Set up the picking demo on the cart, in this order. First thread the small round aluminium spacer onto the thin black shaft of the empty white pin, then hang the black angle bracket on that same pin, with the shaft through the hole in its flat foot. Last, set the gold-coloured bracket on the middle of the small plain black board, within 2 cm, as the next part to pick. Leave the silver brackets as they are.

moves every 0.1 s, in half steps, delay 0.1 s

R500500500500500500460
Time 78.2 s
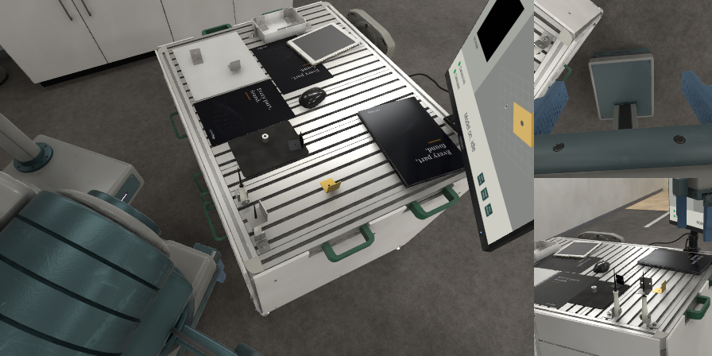C558 R479591254500600500465500406110e400515289

R502504513500498500460
R502508532500494500460
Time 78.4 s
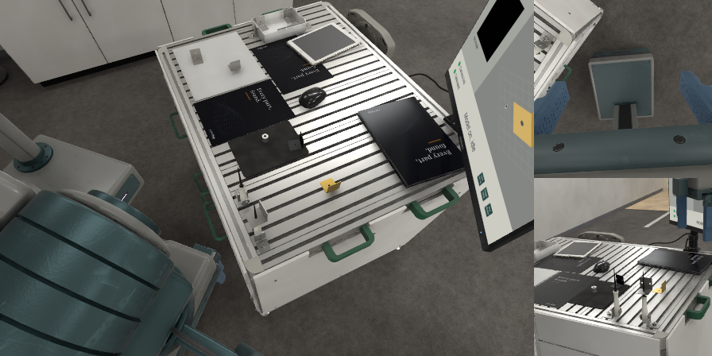C558 R479592254500600500465500406077e400515289

R505514557500492500468
R509520578500492500500
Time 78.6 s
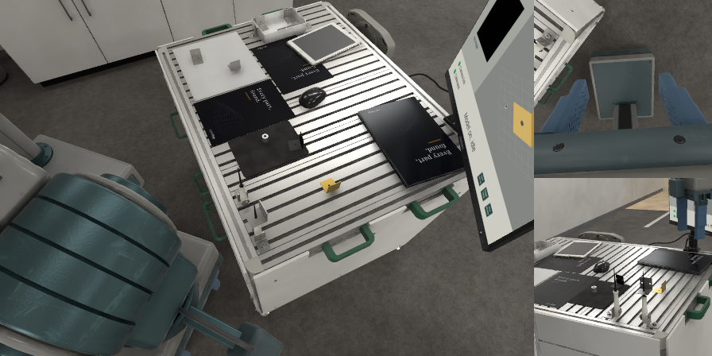C558 R480594262500600500469500405045e400514291

R511524593500490500500
R511526601500490500500
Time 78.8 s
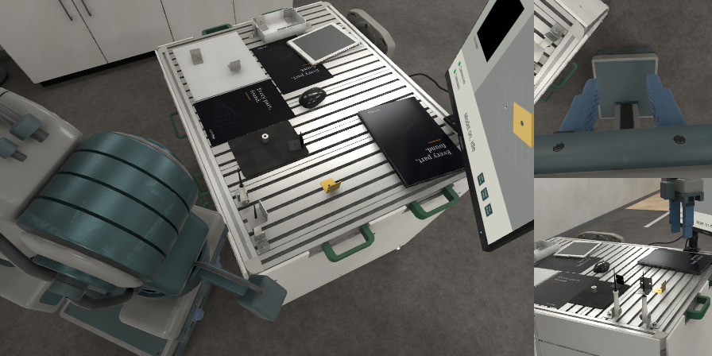C558 R481596272500600499472500404045e399514293

R510528602500492500500
R510528602500492500500
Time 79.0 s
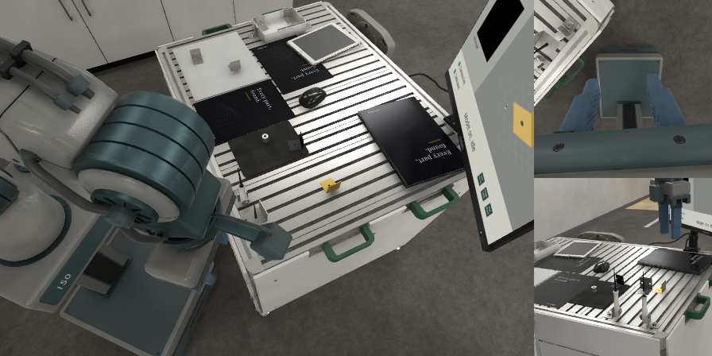C558 R482599280500600499474499403045e399513296

R510528602502490501500
R512528603502490501500
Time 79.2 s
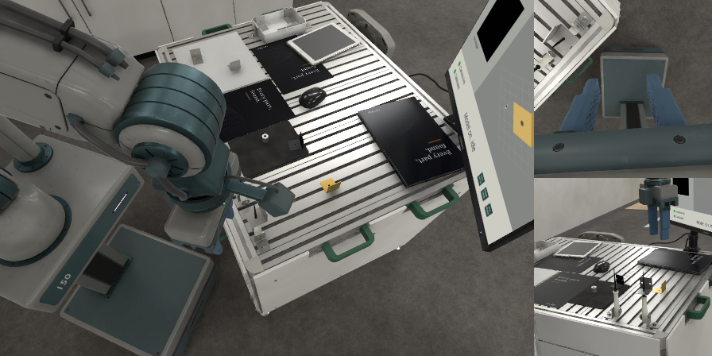C558 R483602291500600499478499402045e401514298

R511528605500492500500
R509528604501492498500
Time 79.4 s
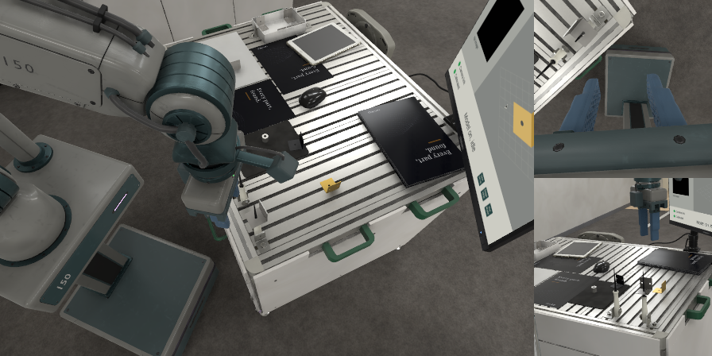C558 R485606305500600499482499402045e403514300

R509528604501490498500
R511528601500492500500
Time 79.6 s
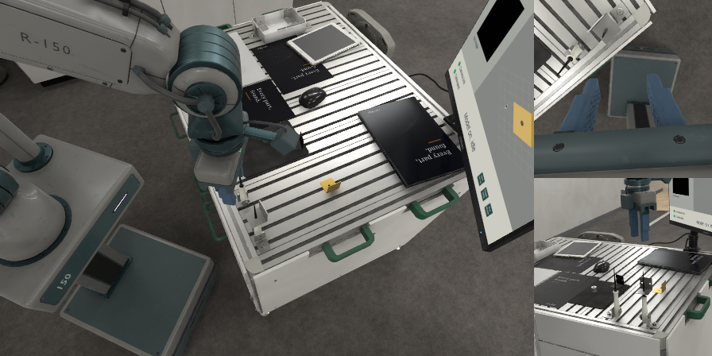C558 R486609316500600500485500401045e405515302

R512528603500492500500
R512526603500490500500
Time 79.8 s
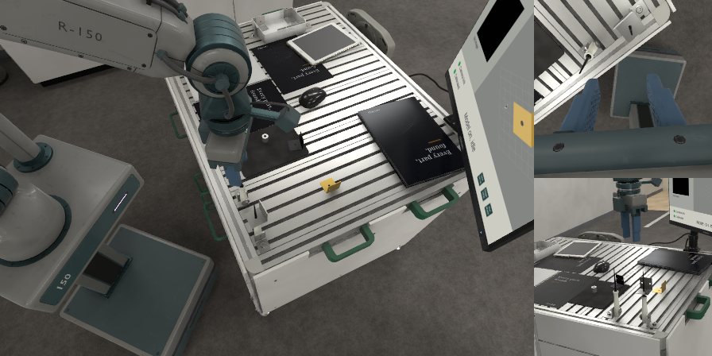C558 R487611324500600499487499401045e409516304

R509526604500490500500
R510528602503492499500
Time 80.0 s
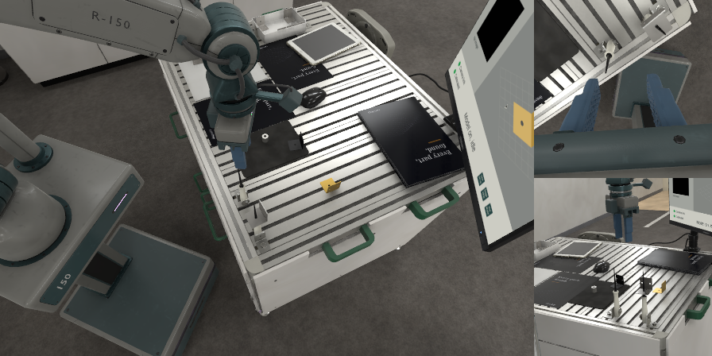C558 R488614338500600499492499400045e413518308

R512530603503492499500
R512528603500492500500
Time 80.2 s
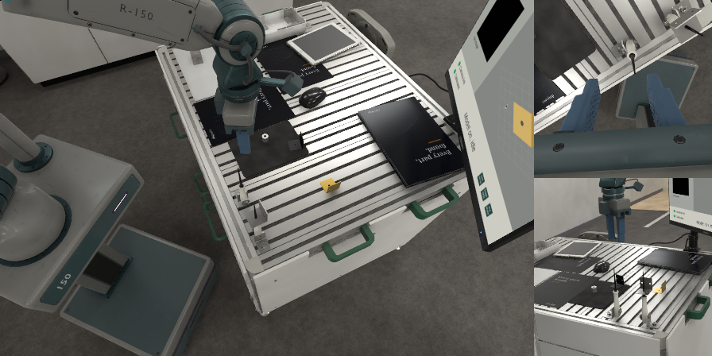C558 R489617346500600500494500400045e418521311

R509528604500490500500
R510528602500490500500
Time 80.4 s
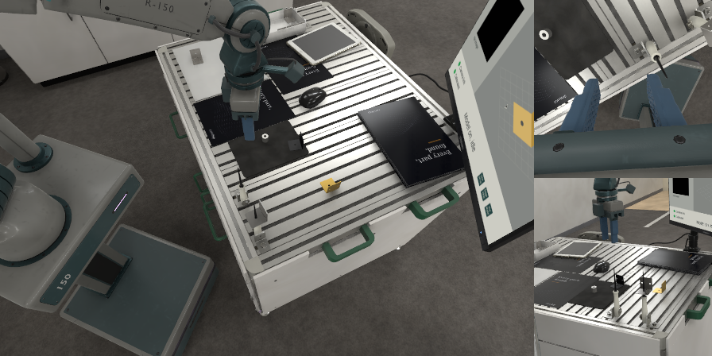C558 R490620357500600500497500400045e422524316

R509534600501492498500
R510542598501492498500
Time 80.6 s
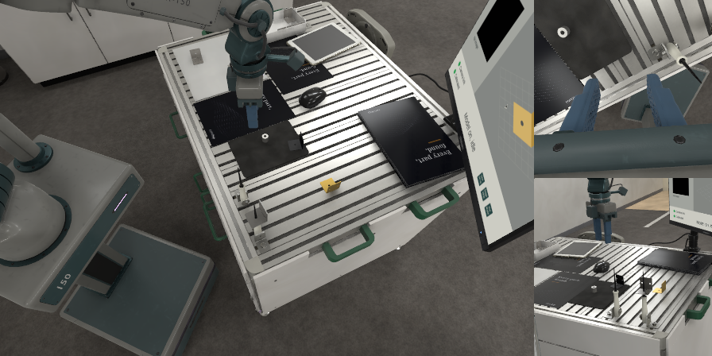C558 R492623368500600500500500400045e427528321

R510556591500490500500
R510568579500490500500
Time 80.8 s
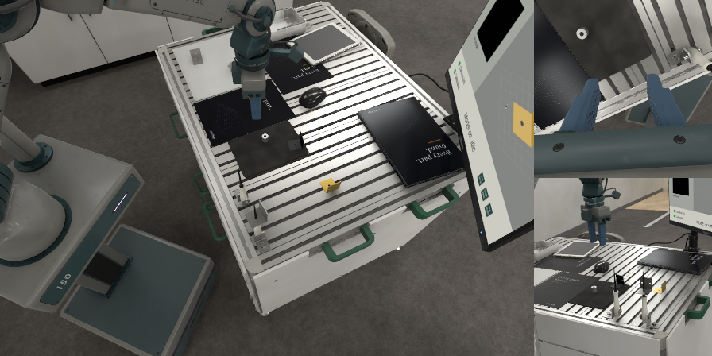C558 R493630380500600499505499400045e431533327

R507582565501492498500
R505590553501492498500
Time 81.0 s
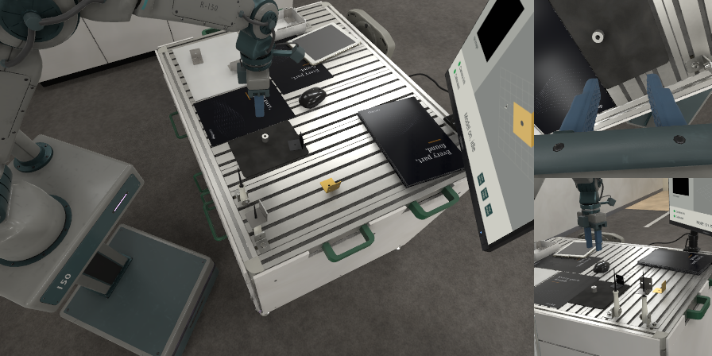C558 R494637385500600499507499400045e435539333

R503592542501490498500
R502588532500490500500
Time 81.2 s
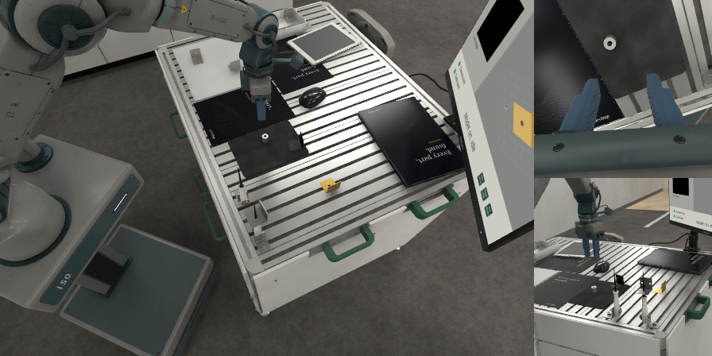C558 R494649390500600499511499401045e439545337

R501572522500492500500
R502554515503492499500
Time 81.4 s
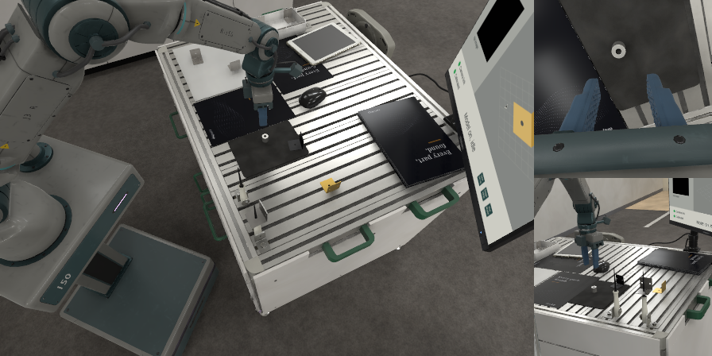C558 R494655392500600499513499401045e442550340

R502532508501494498500
hold
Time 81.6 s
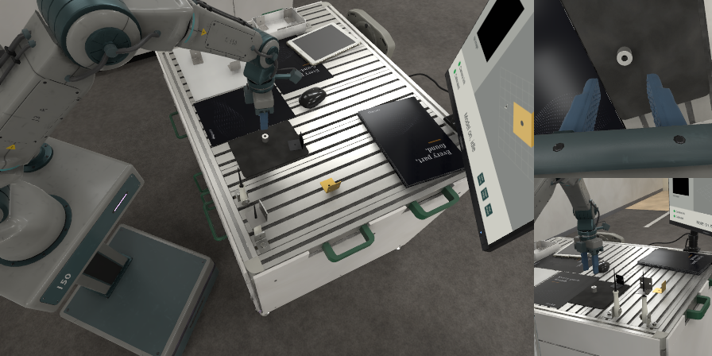C558 R495659393500600500516500401045e443553341

hold
hold
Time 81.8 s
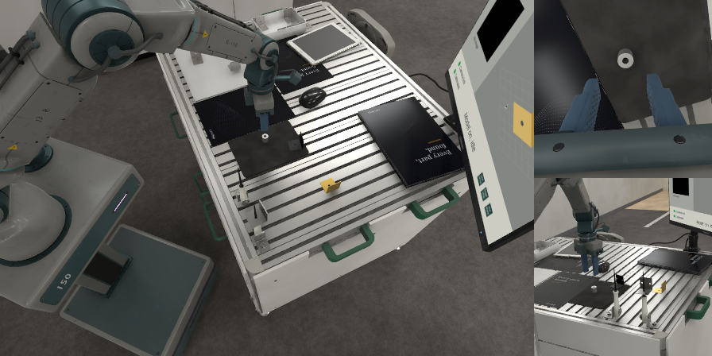C558 R495659393500600499516499401045e443553341

R500502500
R501516498e510512495
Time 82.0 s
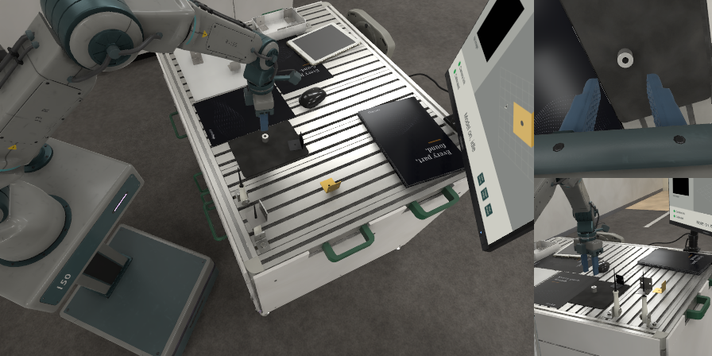C558 R495659393500600500516500401045e443553341

R504530498e515520498
R505544496
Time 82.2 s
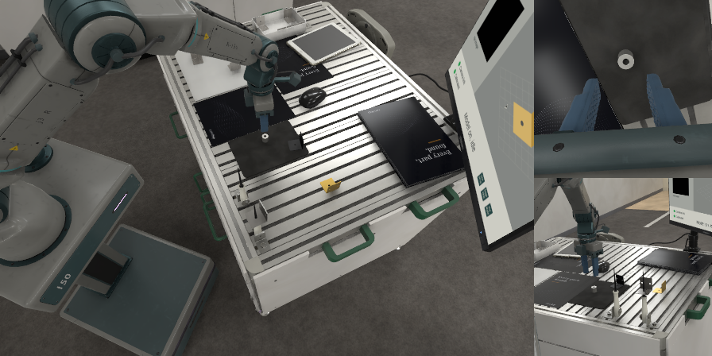C558 R495664393500600500516500401045e444555341

R504550498
R504552498
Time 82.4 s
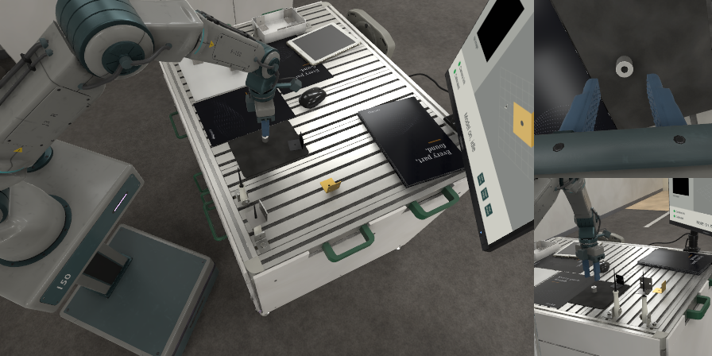C558 R495668393500600500516499401045e446558342

R505550496
R502542497
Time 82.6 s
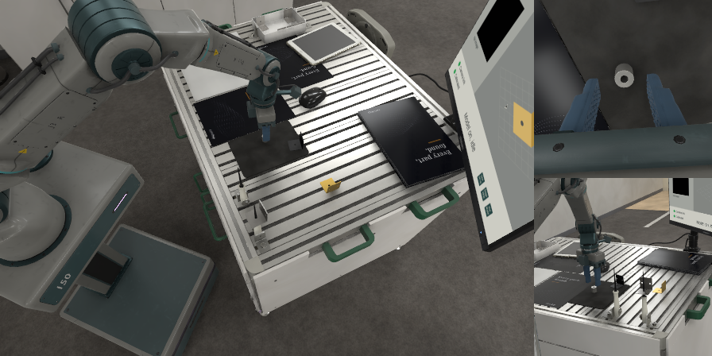C558 R496673393500600499516499401045e447561343

R500528500
R500514500
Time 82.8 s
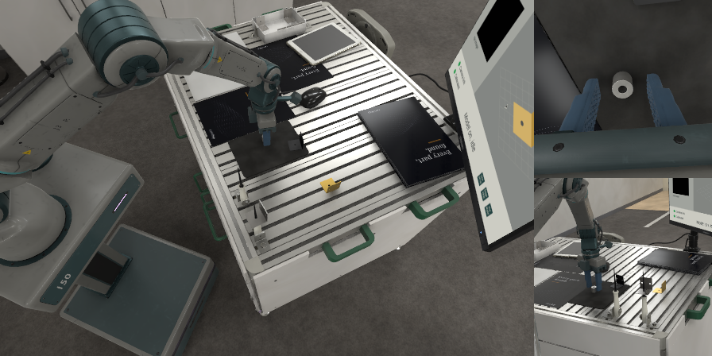C558 R496677393500600500516500401045e448563343

hold
hold
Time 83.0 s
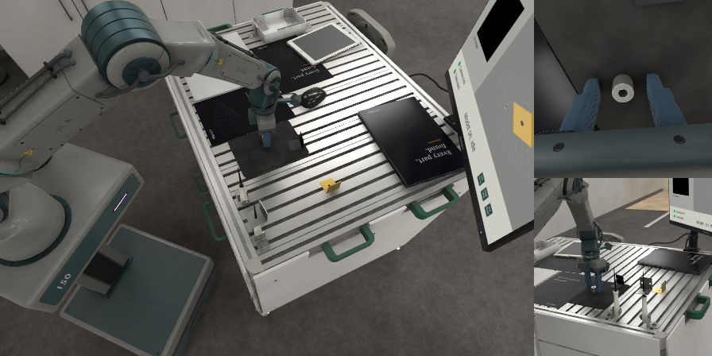C558 R496677393500600500516500401045e448564343

R500500500500500500460
R500500500500500500460
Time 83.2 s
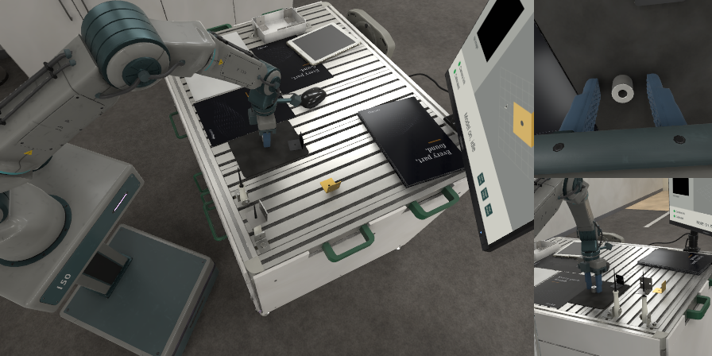C558 R496677393500600500516500401018e448564343

R498500499500500500470
hold
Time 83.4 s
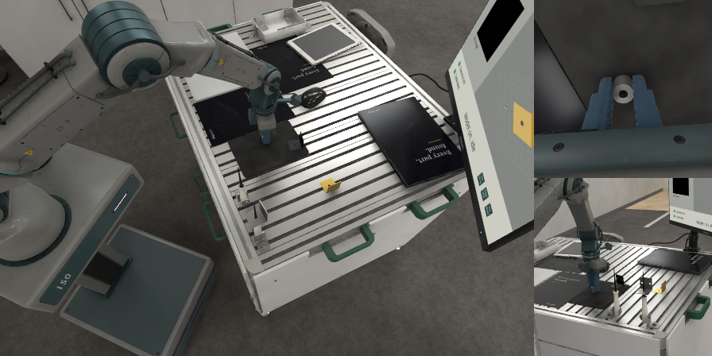C558 R496677393500600500516500401018e448564343

hold
hold
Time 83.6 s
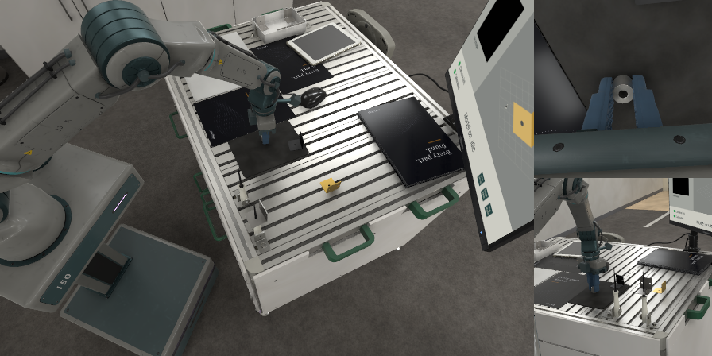C558 R496677392500600500516500401017e448564343

R501480498
R499458494
R496436483
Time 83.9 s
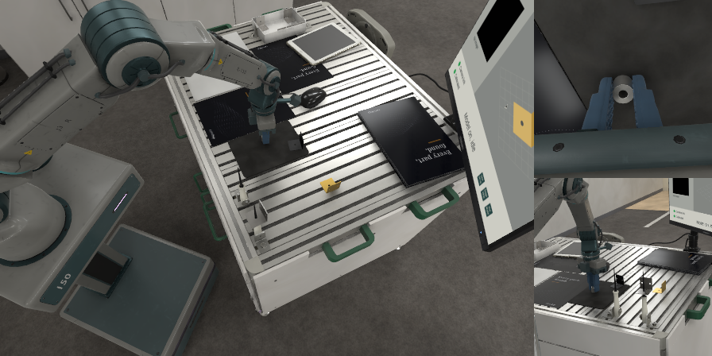C558 R496675392500600500516500401017e447561342

R492426467
R489420449
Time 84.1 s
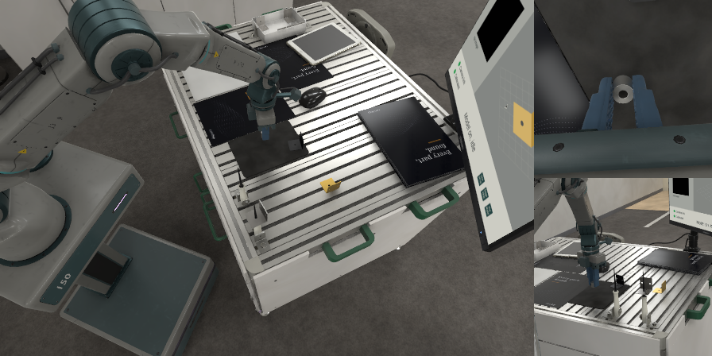C558 R495668390501600500516500401017e445555339

R485422437
R483426428
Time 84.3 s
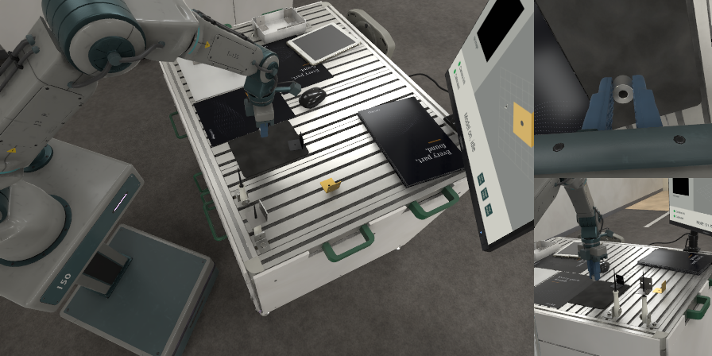C558 R494659384501600500516500401017e442547334

R484428427
R484428427
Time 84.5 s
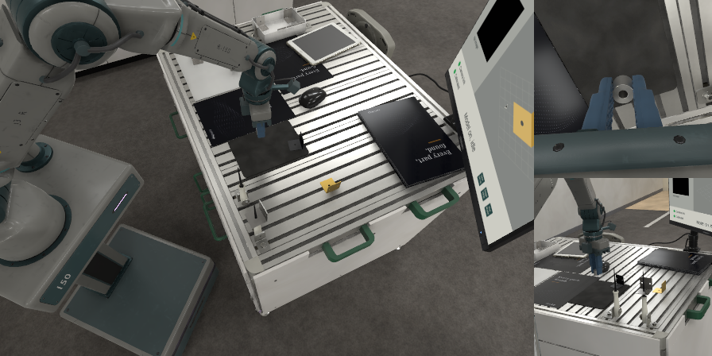C558 R492650375501600500516500401017e438540328

R482428426501500503500
R482428426
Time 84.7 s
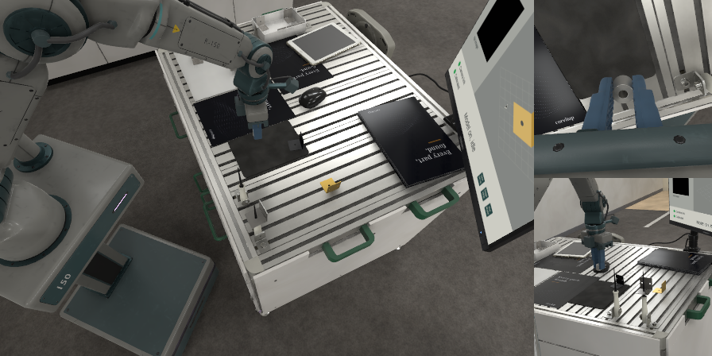C558 R490644369501600500516500401017e433534322

R484428427
R483430424
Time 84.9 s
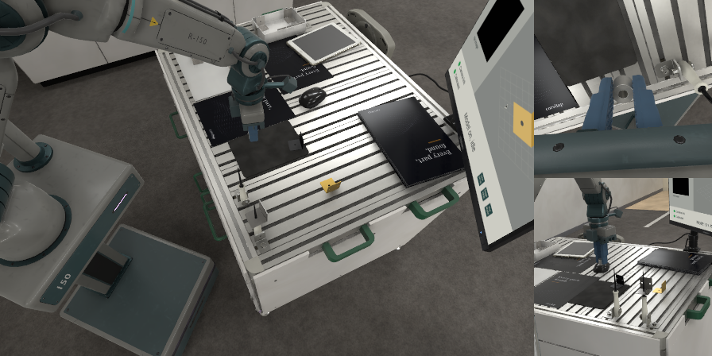C558 R488636361500600500516500401017e428528317

R482438423
R482454423
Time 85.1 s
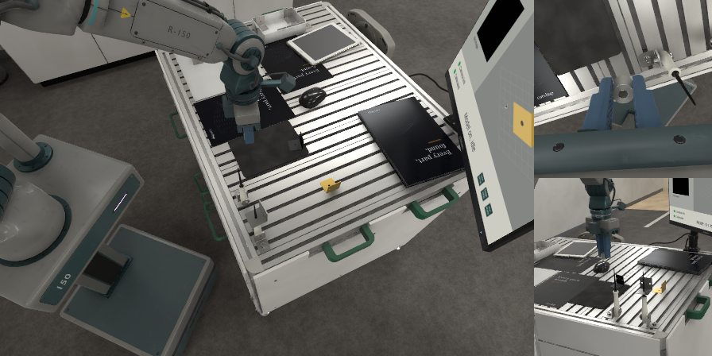C558 R487629353500600500516500401017e422524312

R484472427
R487488438
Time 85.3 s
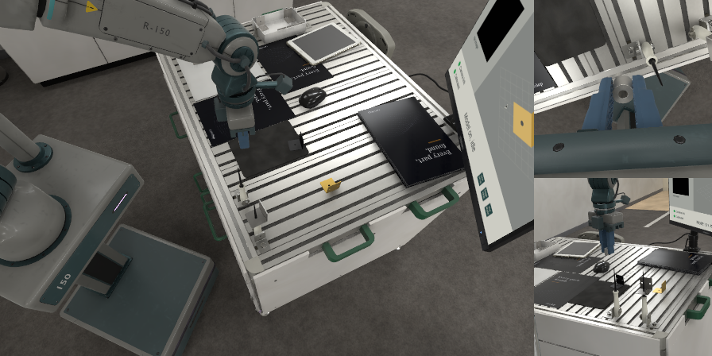C558 R484625345500600500516500401017e417521309

R490498454
R496502476
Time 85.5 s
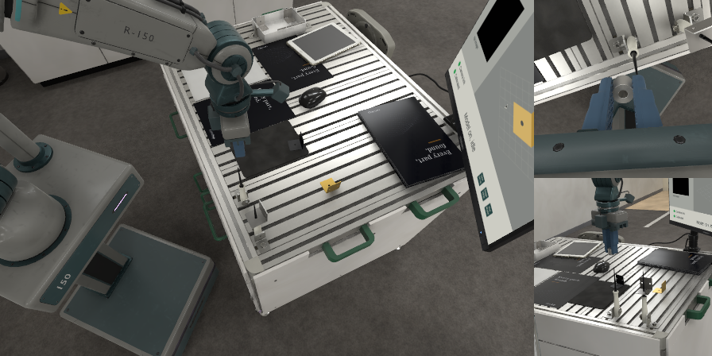C558 R483624339500600500516500401017e415519307

hold
hold
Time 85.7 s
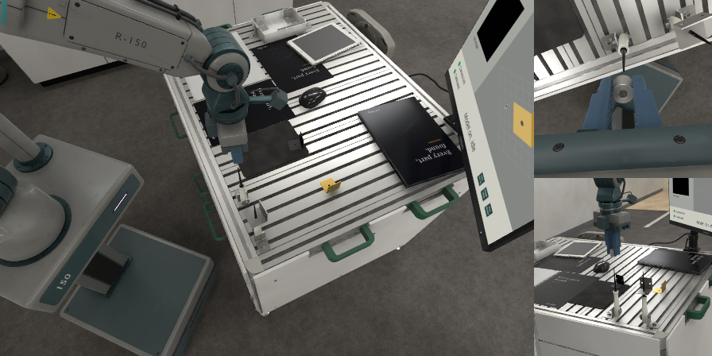C558 R483624337500600500516500401017e415519306

hold
hold
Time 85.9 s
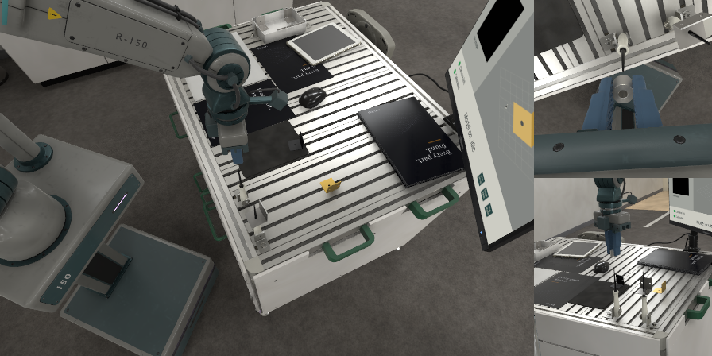C558 R483624337500600500516500401017e415519306

R498510499
R498522499
R498534499
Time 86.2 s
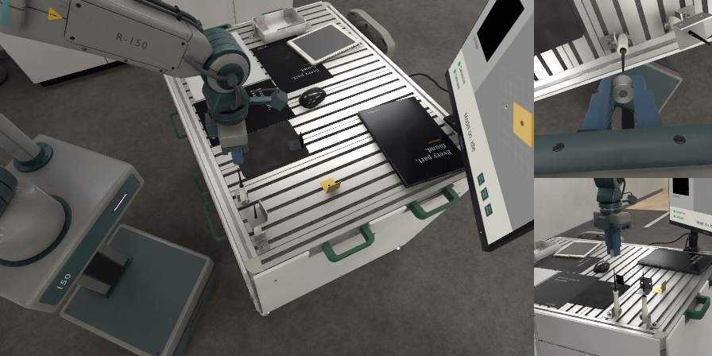C558 R483626337500600500516500401017e416520306

R498540499
R498546499
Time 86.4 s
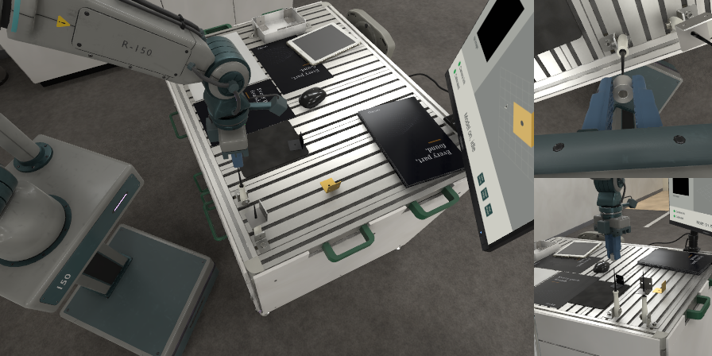C558 R482630337500600500516500401017e418521307

R500548500
R500550500
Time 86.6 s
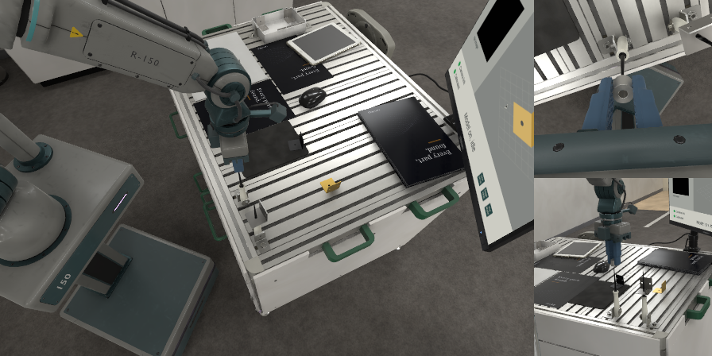C558 R482636337500600500516500401017e421523307

R500550500
R500550500
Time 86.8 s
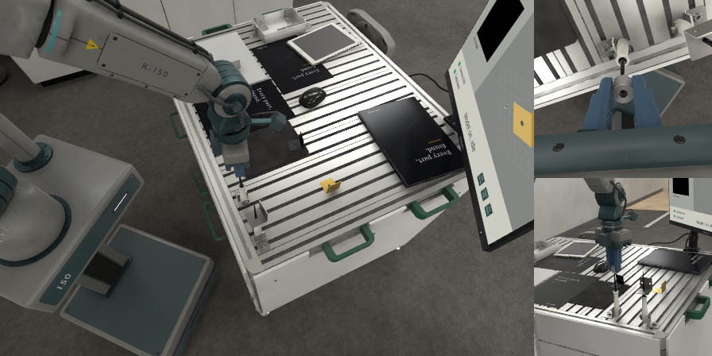C558 R482640337500600500516500401017e424525308

R500548500
R500542500e524518499
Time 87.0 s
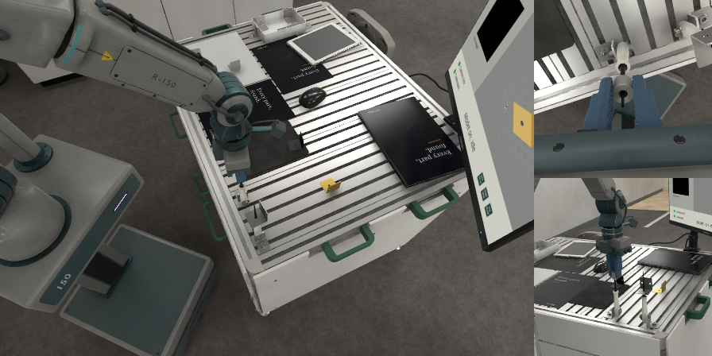C558 R483645337500600500516500401017e427527308

R500534500
R500526500
